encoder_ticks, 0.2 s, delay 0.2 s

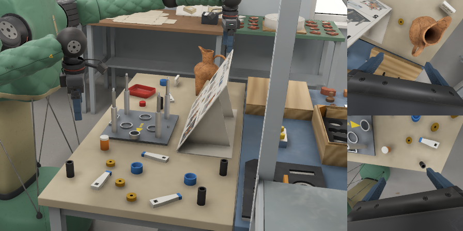R joints 38 82 -21 124 97 -105 11, 555 -503 200, 1 6 -100, 47 -88 -5, 110. L joints 100 41 -88 87 97 -99 67, 870 233 243, 0 0 -100, -35 94 0, 110. Torso joints 531. Camera 1192 -1593 752, -26 87 -42, 95 30 3
2482,2987,1813,3455,3154,850,2172,110,3183,2514,1049,3038,3149,925,2810,110,531

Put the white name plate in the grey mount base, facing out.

2597,2985,1692,3465,3157,860,2164,110,3184,2513,1050,3037,3149,924,2810,110,529
